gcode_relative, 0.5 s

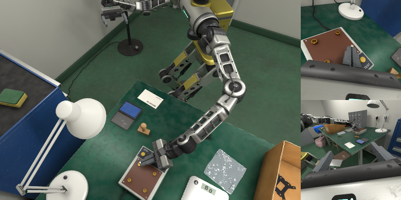R 484 -115 228, -15 98 -12, 98 16 10, 110. L 496 658 69, 85 0 -53, 1 -100 0, 2. Camera 510 896 888, -12 -55 -83, -97 23 -1

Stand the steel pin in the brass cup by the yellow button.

T2 G91 G1 X0.3 Y0.0 Z-2.2 A0.1 B0.2 C0.0 S0.0
